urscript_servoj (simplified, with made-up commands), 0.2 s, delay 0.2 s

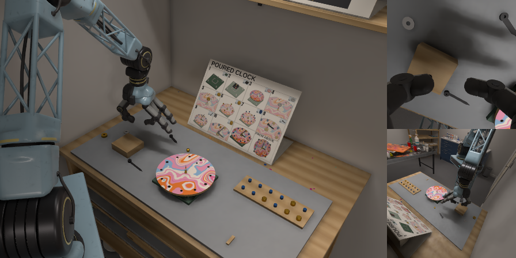R joints -76 41 -25 101 26 43 74, 421 577 986, -1 3 -100, 80 -60 -3, 38, tips 0 -35 159, 30 123 158, 0 27 159, -30 125 157. Torso joints 583. Camera 164 -516 1778, 32 74 -59, 92 -39 2
servoj([-1.3180, 0.7169, -0.4317, 1.7648, 0.4569, 0.7447, 1.2887])
rq_move(191)
set_thumb([0.000, -0.035, 0.159])
set_index([0.030, 0.123, 0.158])
set_middle([0.000, 0.027, 0.159])
set_ring([-0.030, 0.125, 0.157])
set_torso([0.583])

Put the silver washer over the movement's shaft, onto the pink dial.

servoj([-1.3648, 0.7975, -0.4089, 1.6294, 0.4309, 0.7934, 1.3327])
rq_move(192)
set_thumb([0.000, -0.032, 0.157])
set_index([0.030, 0.125, 0.157])
set_middle([0.000, 0.028, 0.160])
